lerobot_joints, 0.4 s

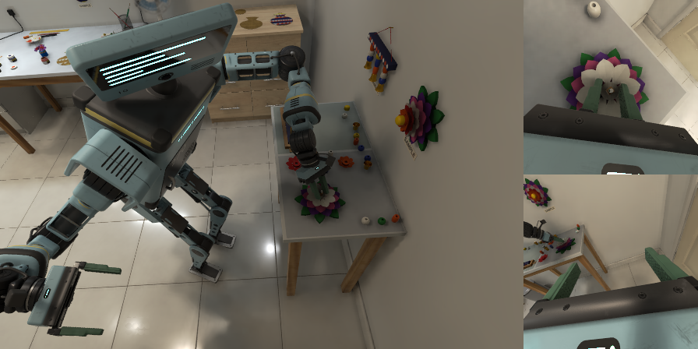R joints -19 21 95 132 -59 81 -33, 202 -501 260, 89 31 -34, 29 -95 -9, 110. L joints 118 28 -111 101 -120 46 55, 581 56 58, 46 -31 -83, -55 -84 1, 29. Torso joints 406. Base. Camera 606 -534 881, -24 58 -78, 94 33 -5
{"right_j1.pos": -19.4, "right_j2.pos": 21.2, "right_j3.pos": 95.5, "right_j4.pos": 132.0, "right_j5.pos": -58.8, "right_j6.pos": 80.5, "right_j7.pos": -33.1, "right_grip.pos": 100, "left_j1.pos": 118.5, "left_j2.pos": 28.4, "left_j3.pos": -110.8, "left_j4.pos": 100.6, "left_j5.pos": -120.5, "left_j6.pos": 46.3, "left_j7.pos": 54.7, "left_grip.pos": 27, "t1.pos": 406.4, "forward.pos": 0.0, "left.pos": 0.0, "turn_left.pos": 0.0}

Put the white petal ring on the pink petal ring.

{"right_j1.pos": -19.4, "right_j2.pos": 21.2, "right_j3.pos": 95.4, "right_j4.pos": 132.0, "right_j5.pos": -58.9, "right_j6.pos": 80.5, "right_j7.pos": -33.1, "right_grip.pos": 100, "left_j1.pos": 117.6, "left_j2.pos": 28.2, "left_j3.pos": -110.8, "left_j4.pos": 100.3, "left_j5.pos": -121.5, "left_j6.pos": 46.2, "left_j7.pos": 55.3, "left_grip.pos": 24, "t1.pos": 406.4, "forward.pos": -0.2, "left.pos": 0.2, "turn_left.pos": 0.0}
